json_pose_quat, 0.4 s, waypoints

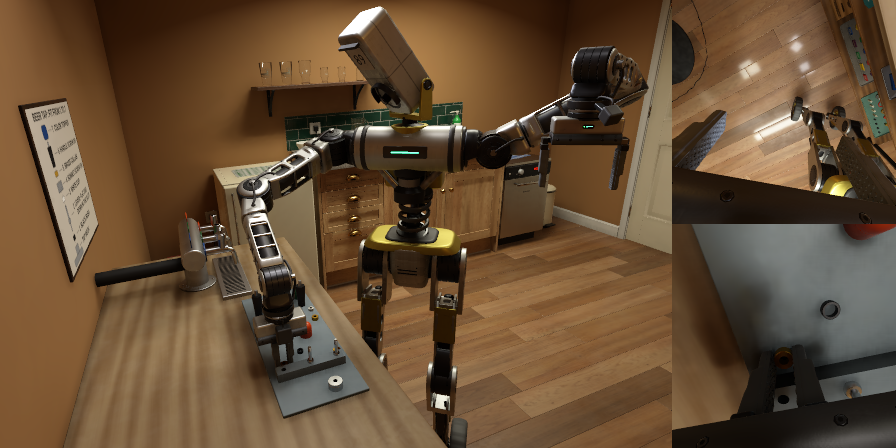R 516 -201 23, 0 0 -100, -65 76 0, 18. L 330 374 423, 0 0 -100, 0 -100 0, 110. Base. Camera 1220 206 641, -88 -33 -34, -33 94 -5
{"right": {"position": [0.516, -0.201, 0.023], "rotation": [0.000, 0.343, -0.939, 0.002], "gripper": 0.018}, "left": {"position": [0.330, 0.374, 0.423], "rotation": [0.000, 1.000, 0.000, 0.000], "gripper": 0.110}, "base": [0.000, 0.000, 0.000]}

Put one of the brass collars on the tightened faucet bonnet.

{"right": {"position": [0.433, -0.300, 0.110], "rotation": [0.001, 0.543, -0.840, 0.002], "gripper": 0.000}, "left": {"position": [0.331, 0.374, 0.423]}}
